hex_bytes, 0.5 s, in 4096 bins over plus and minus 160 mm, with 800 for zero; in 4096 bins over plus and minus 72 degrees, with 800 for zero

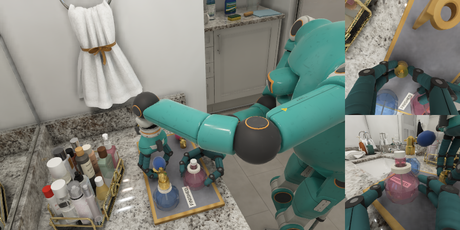R 9 592 562, -58 16 -80, -81 0 58, 66, tips 0 -43 145, 12 40 147, -12 40 147. L -104 593 601, 0 100 1, 80 0 60, 19, tips 0 18 145, 12 -18 146, -12 -19 147. Base. Camera 633, -5 55 83, 100 10 0

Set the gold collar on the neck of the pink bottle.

8008008008008008009798008008008007FF7F48007F37F38709C0534807805517F6E800800800800800800800800800800800800
